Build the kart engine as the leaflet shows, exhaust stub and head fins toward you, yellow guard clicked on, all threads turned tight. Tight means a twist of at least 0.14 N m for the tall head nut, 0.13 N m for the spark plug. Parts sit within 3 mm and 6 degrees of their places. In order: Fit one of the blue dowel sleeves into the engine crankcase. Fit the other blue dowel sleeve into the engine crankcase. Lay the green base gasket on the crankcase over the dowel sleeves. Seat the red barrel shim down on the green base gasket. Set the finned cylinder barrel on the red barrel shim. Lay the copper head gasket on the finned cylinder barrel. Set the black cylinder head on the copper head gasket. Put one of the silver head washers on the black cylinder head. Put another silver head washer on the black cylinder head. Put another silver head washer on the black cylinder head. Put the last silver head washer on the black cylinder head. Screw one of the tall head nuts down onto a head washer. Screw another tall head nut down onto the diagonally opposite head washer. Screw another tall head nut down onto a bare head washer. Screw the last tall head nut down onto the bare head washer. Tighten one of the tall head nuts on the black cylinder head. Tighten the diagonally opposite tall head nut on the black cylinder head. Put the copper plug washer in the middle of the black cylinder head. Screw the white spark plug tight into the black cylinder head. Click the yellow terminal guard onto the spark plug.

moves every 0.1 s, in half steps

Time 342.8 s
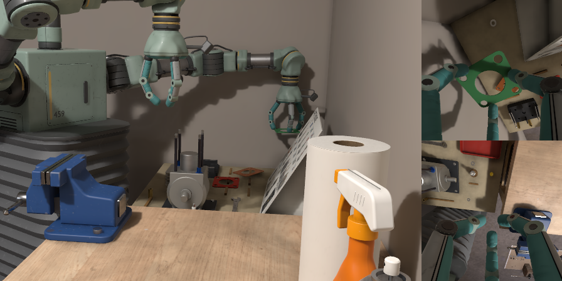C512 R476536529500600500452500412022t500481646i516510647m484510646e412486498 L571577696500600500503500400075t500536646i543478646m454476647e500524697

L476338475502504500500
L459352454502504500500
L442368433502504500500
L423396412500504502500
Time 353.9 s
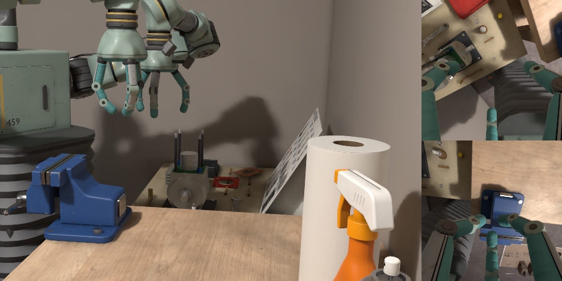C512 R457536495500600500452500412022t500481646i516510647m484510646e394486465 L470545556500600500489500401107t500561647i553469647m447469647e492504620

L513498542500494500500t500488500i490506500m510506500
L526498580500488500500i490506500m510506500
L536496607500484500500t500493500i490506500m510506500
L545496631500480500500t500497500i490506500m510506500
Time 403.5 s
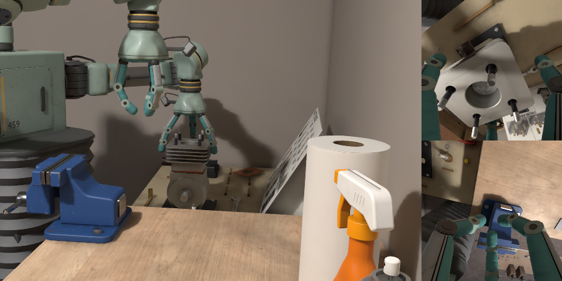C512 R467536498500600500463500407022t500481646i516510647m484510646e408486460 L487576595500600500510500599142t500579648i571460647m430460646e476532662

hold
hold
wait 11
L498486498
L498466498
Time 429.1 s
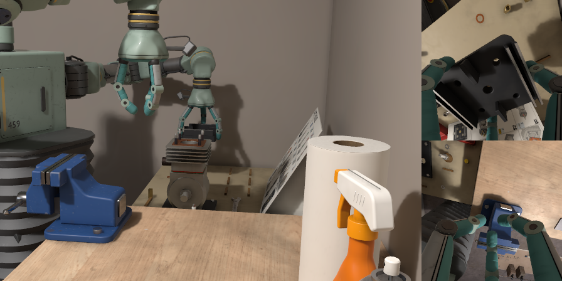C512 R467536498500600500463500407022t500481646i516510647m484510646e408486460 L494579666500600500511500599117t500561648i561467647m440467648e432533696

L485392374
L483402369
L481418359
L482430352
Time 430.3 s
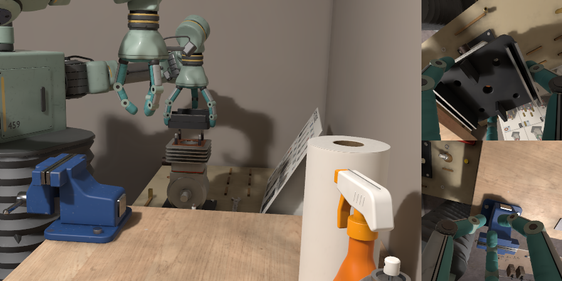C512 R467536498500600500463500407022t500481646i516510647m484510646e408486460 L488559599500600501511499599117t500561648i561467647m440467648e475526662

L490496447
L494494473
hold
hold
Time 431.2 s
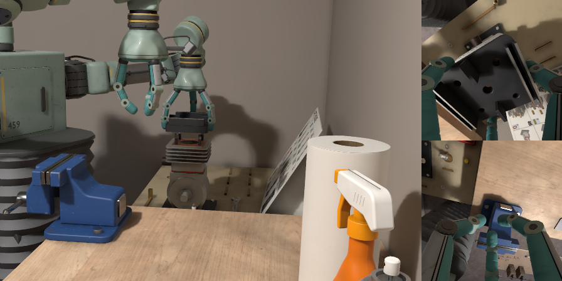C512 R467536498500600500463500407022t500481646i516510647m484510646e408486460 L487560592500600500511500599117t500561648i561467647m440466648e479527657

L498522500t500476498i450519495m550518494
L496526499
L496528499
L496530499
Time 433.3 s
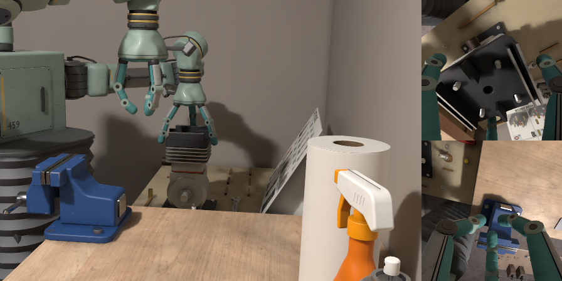C512 R467536498500600500463500407022t500481646i516510647m484510646e408486460 L487570593501600500510500599142t500581647i571460647m429459647e478533658

hold
hold
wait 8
L498494498
L498484498
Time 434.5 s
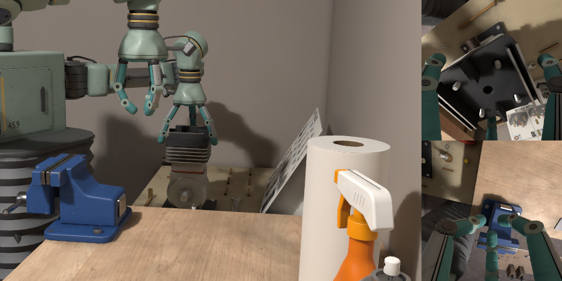C512 R467536498500600500463500407022t500481646i516510647m484510646e408486460 L487569593501600500510500599142t500582647i571459647m429459647e478533658

L498472498
L498456498
L498446498
L498446498
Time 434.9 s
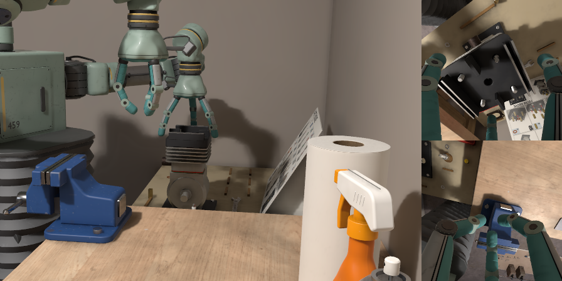C512 R467536498500600500463500407022t500481646i516510647m484510646e408486460 L488563593501600500510500599142t500582647i571459647m429459647e479530657

L496454499
L496468499
hold
hold
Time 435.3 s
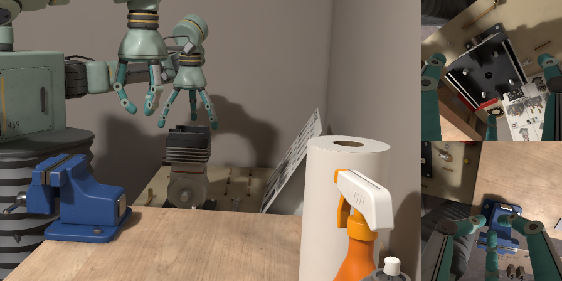C512 R467536498500600500463500407022t500481646i516510647m484510646e408486460 L487559592501600500510500599142t500582647i571459647m429459647e479526657

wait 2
L498484500t500496500i496502500m504502500
L498466500t500488500i490506500m511506500e498470498
L498444500500500502500i491505499m509505499
L496430499t500491500i492504499m508504499
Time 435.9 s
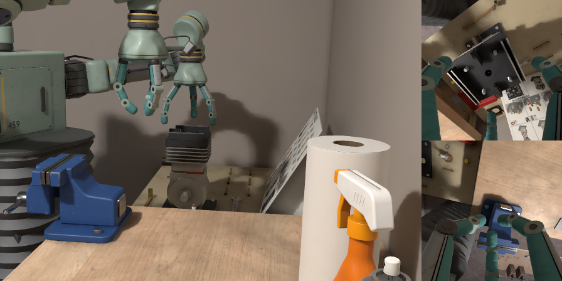C512 R467536498500600500463500407022t500481646i516510647m484510646e408486460 L488555593500600500510500599127t500571647i562465647m438464648e479523656

L496432499t500494499i491505499m508505499e494444493
L496442499t500495500i490505500m509505500e494452493
L498460498t500494500i490506500m510506500e495466497
Lt500493500i490506500m510506500
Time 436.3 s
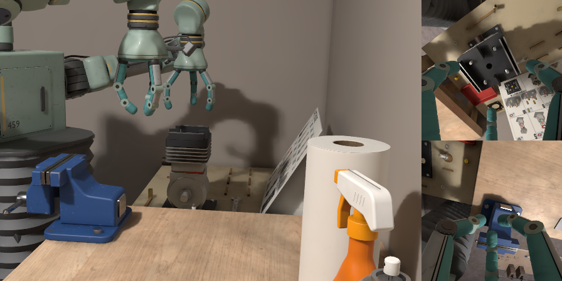C512 R467536498500600500463500407022t500481646i516510647m484510646e408486460 L487546593500600500510500599106t500564647i551470647m448470647e478515656

Lt500492500i490506500m510506500
Lt500492500i490506500m510506500
Lt500492500i490506500m510506500
Lt500492500i490506500m510506500
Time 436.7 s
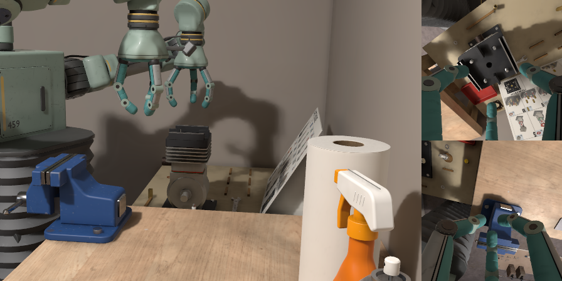C512 R467536498500600500463500407022t500481646i516510647m484510646e408486460 L488545593500600500510500599081t500554647i539477647m460477647e477514656

Lt500492500i489506500m511506500
Lt500489500i489506500m511506500 B498503496
Lt500488500i489506500m511506500 B494511488
Lt500488500i489506500m511506500 B489523477
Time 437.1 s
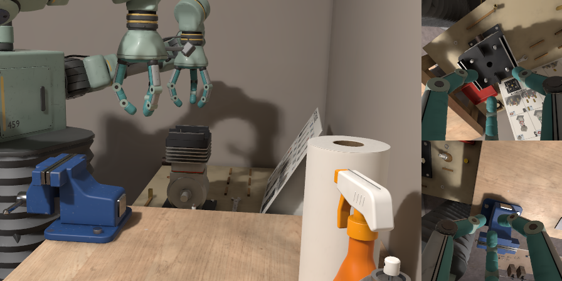C512 R466536497500600500462500407022t500481646i516510647m484510646e407486461 L488545592500600500512500599053t500541647i527485647m473484647e478514656

Lt500488500i491505500m510506500 B484534467
Lt500487500i495503500m505503500 B479544457
Lt500487500i497502500m504502500 B475552449
Lt500495498i493504497m507504497 B473559442
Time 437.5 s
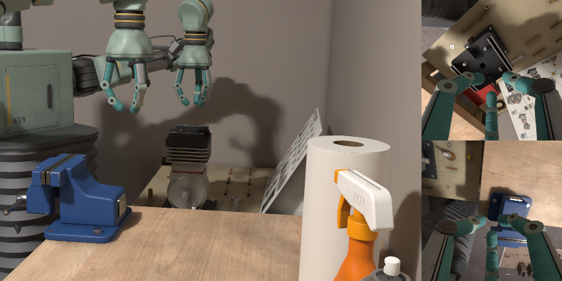C512 R459536506500600500452500412022t500481646i516510647m484510646e396486475 L491545597500600500523500597030t500525647i519489647m481489647e489514661

Lt500499500i499501500m501501500 B471563438
Lt500495499i495503498m505503498 B471565436
Lt500486495i486508492m514508492 B471564436
Lt500500501i502499501m498499501 B472562438
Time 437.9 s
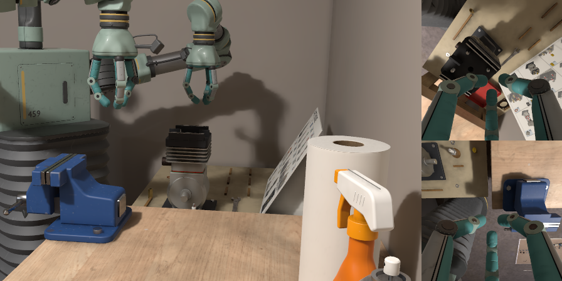C512 R449536519500600500438500422022t500481646i516510647m484510646e382486500 L497545603500600500539500592013t500518645i511494644m489494644e506514666

Lt500502502 B473558443
B476552449
B480543457
B484533466
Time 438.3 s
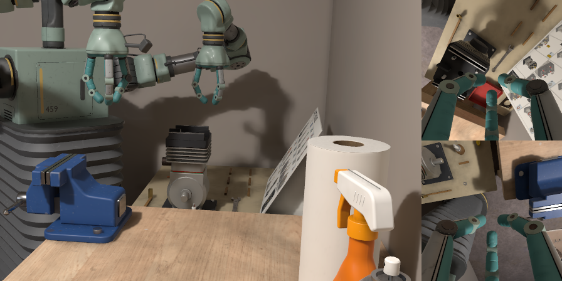C512 R443536531500600500427500432022t500481646i516510647m484510646e373486522 L503545607500600500553500585023t500520647i517490647m484491647e521514667

B488523477
B494512488
hold
hold
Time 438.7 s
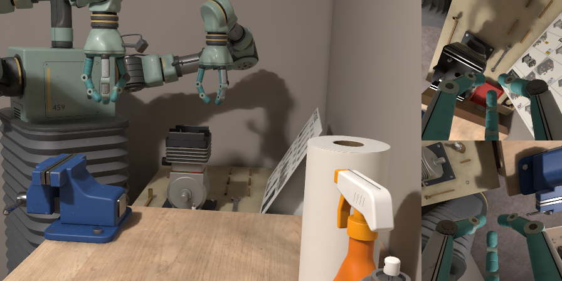C512 R442536534500600500424500435022t500481646i516510647m484510646e371486528 L504545608500600500556500583023t500520647i517490647m483490647e525514667

hold
hold
hold
hold
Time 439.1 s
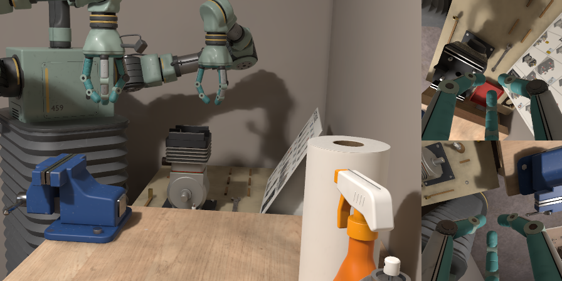C512 R442536534500600500424500435022t500481646i516510647m484510646e372486528 L504545608500600500556500583023t500520647i517490647m483490647e525514668

hold
hold
hold
hold
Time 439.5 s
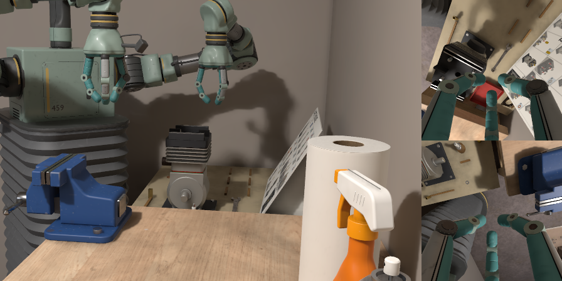C512 R442536534500600500424500435022t500481646i516510647m484510646e372486528 L504545608500600500556500583023t500520647i517490647m483490647e525514668

hold
hold
L514498515500502500500
L531498530500504500500
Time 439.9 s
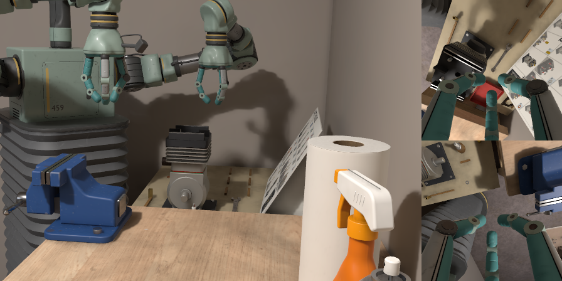C512 R442536534500600500424500435022t500481646i516510647m484510646e372486528 L504545608500600500556500583023t500520647i517490647m483490647e525514668

L559496555500506500500
L582496574500510498500
L602496590500512498500
L612496600500514500500
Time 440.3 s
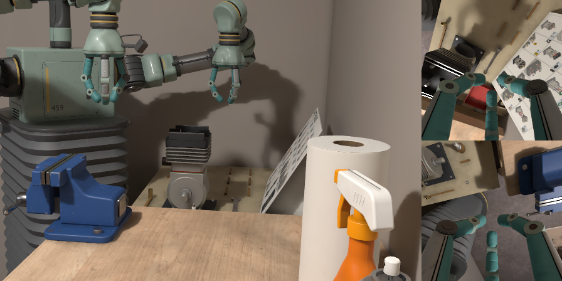C512 R442536534500600500424500435022t500481646i516510647m484510646e372486528 L516545618500600500560500580023t500520647i517490647m483490647e524515681

L619496605500514500500e474502598
L620498609500514500500e472498588
L622498608500514498500e474500575
L622498608502514498500e478504558
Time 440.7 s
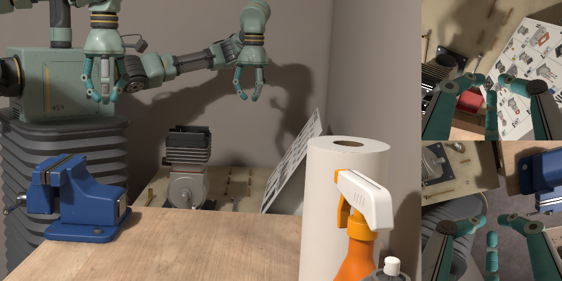C512 R442536534500600500424500435022t500481646i516510647m484510646e372486528 L535545634499600499566501576023t500520647i517490647m483490647e519516696

L622498608502514498500
L623496610502514498500
L623496610502514498500
L623494610502516498500
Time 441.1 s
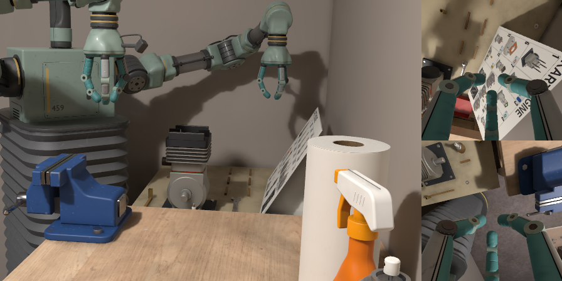C512 R442536534500600500424500435022t500481646i516510647m484510646e372486528 L554545650499600499571501570023t500520647i517490647m483490647e517517702

L623496610502516498500
L623500610501516496500
L620512609501516494500
L615530604500516490500
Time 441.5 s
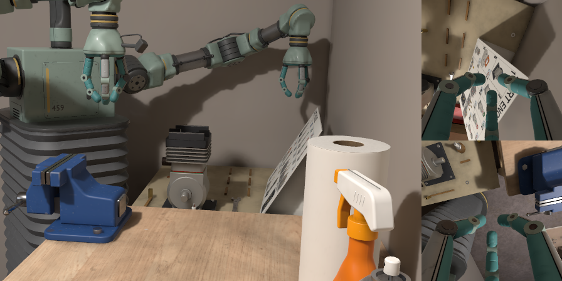C512 R442536534500600500424500435022t500481646i516510647m484510646e371486528 L574546667500600499577501564023t500520647i517490647m483490647e517514701

L603562594500518490500
L589590581500518490500
L567620561500518492500
L546638541501518494500
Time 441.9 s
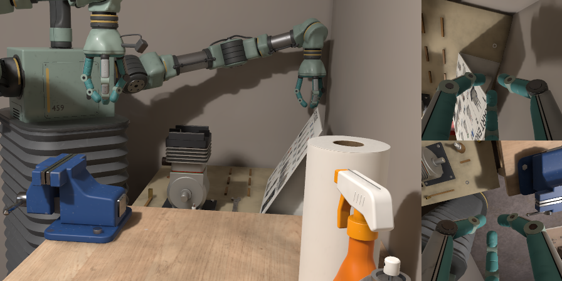C512 R442536534500600500424500435022t500481646i516510647m484510646e371486528 L589559681503600498582499557023t500520647i517490647m483490647e520517696

L526652523501518496500
L510656510501516496500
L501660504500514498500
L498658498500514498500
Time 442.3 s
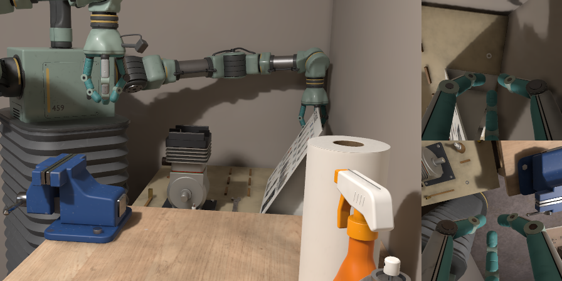C512 R442536534500600500424500435022t500481646i516510647m484510646e371486528 L593583684504600499587497549023t500520647i517490647m483490647e520527698

L496652499500512498500
L496640499500512498500
L496616501500510498500t500501500
L496588501
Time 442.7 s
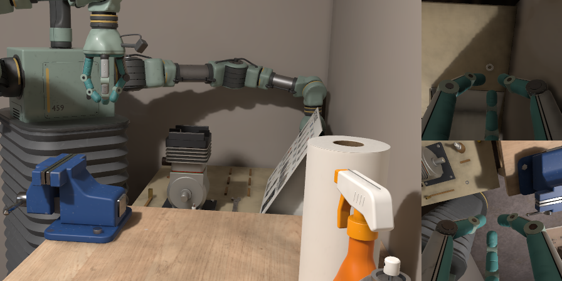C512 R442536534500600500424500435022t500481646i516510647m484510646e371486528 L593606684505600499590496543023t500519647i517490647m483490647e521534697

L496552501
hold
L498506498500502500500
L498498498
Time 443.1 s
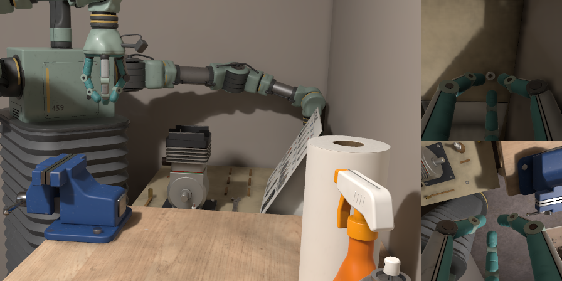C512 R442536534500600500424500435022t500481646i516510647m484510646e371486528 L593613684505600498591496542023t500519647i517490647m483490647e521537695

Lt500502500
hold
L495502497
L495512497
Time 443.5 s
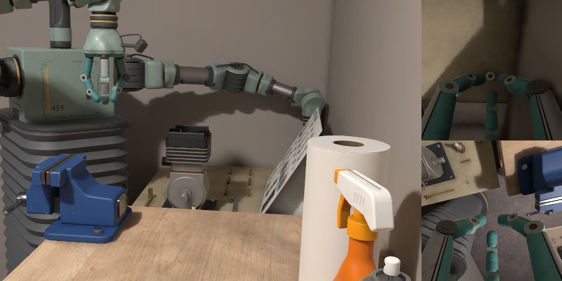C512 R441536534500600500424500435022t500481646i516510647m484510646e372486528 L592614684506600498591495542023t500520646i517490647m483490647e521537695

L495522495498502502500
L495528497
L495526497
L495522497500502502500
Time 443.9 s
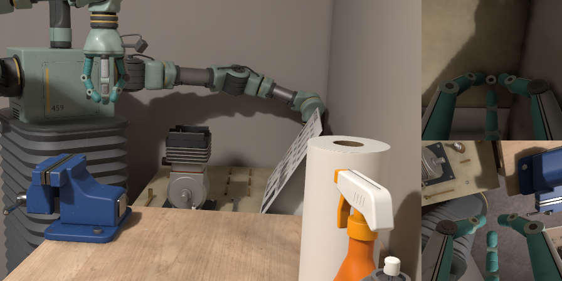C512 R442536534500600500424500435022t500481646i516510647m484510646e372486528 L592618684506600498591496541024t500520647i517490647m483490647e522538694

L496516499
hold
hold
R498498500 L498500498
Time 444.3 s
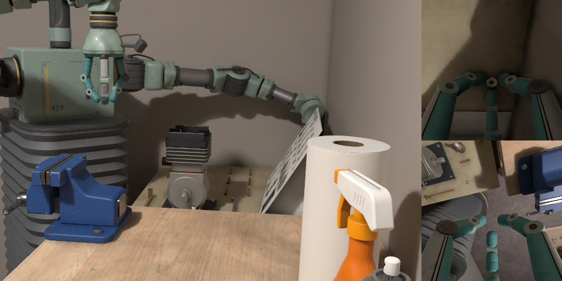C512 R441536534500600500424500435022t500481646i516510647m484510646e372486528 L592620684505600498591496541024t500521647i516491646m483490647e522539693

hold
hold
Lt500496500i498501501m504502500
Lt500495500i497502501m505503500
Lt500495500m505503500
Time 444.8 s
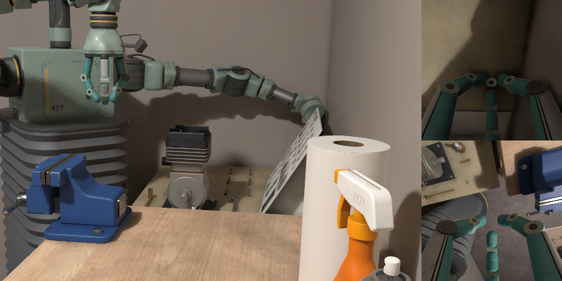C512 R441536534500600500424500435022t500481646i516510647m484510646e372486528 L592620684505600498591496541019t500518647i515491646m485492647e522540692

Lt500495500i496503500m505503500
Lt500495500i496502500m505503500
Lt500495500i496502500m505503500
Lt500495500i496502500m505503500
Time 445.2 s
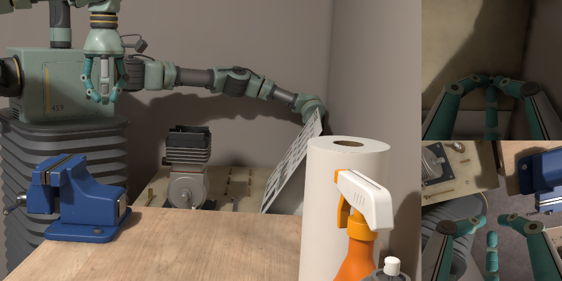C512 R441536534500600500424500435022t500481646i516510647m484510646e372486528 L592620683505600498591497541008t500511647i511494646m491495647e523540692

Lt500495500i496502500m505503500
Lt500495500i496502500m505503499
Lt500500499i495503500
Lt500500499i495503500m502501499
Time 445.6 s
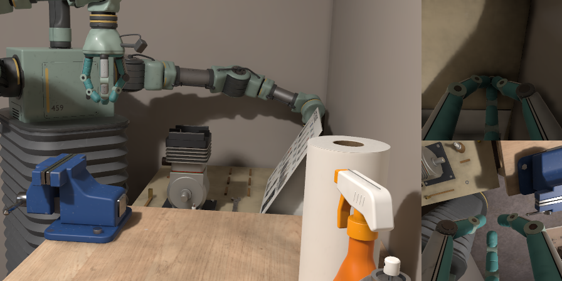C512 R441536534500600500424500435022t500481646i516510647m484510646e372486528 L592619683505600498591496541003t500509648i509495647m493496648e522540692

Lt500495498i496502498m506503497
Lt500490496i493504495m510505494
Lt500487494i489506492m514507491
Lm515508491
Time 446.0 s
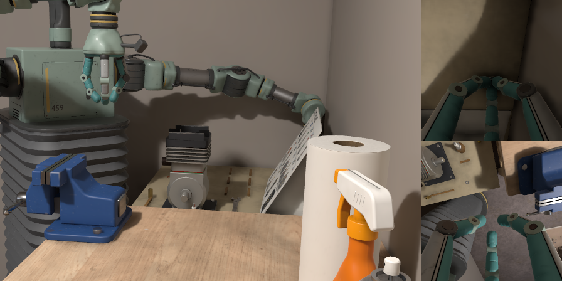C512 R441536534500600500424500435022t500481646i516510647m484510646e372486528 L593619683505600498591496541003t500509648i509495647m492496648e522540692

hold
hold
L494494501
L494484501
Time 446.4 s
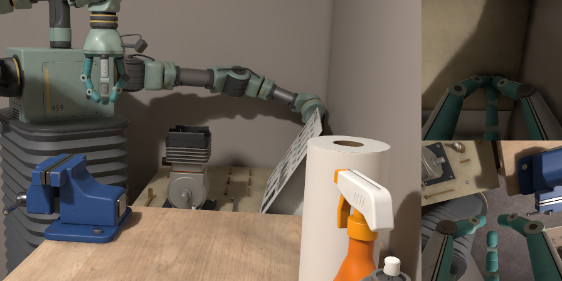C512 R441536534500600500424500435022t500481646i516510647m484510646e372486528 L592619683505600498591496541003t500509648i509495647m493496648e522540692

L496472501
L496462499
L496466499
L494476499
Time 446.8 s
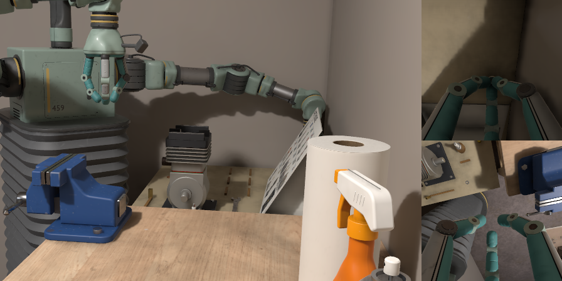C512 R442536534500600500424500435022t500481646i516510647m484510646e371486528 L592615683505600498591496541003t500509648i509494647m493496648e522538694

hold
hold
hold
hold
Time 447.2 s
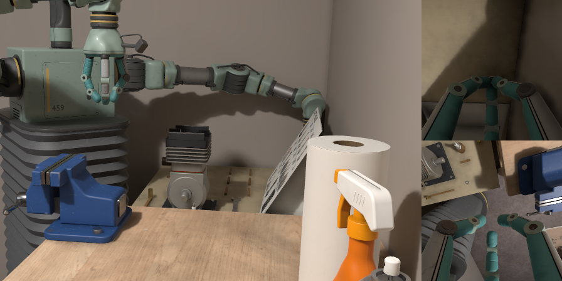C512 R442536534500600500424500435022t500481646i516510647m484510646e371486528 L592615683505600498591497541003t500509648i509494647m493496648e522537695

hold
hold
L494494499
hold
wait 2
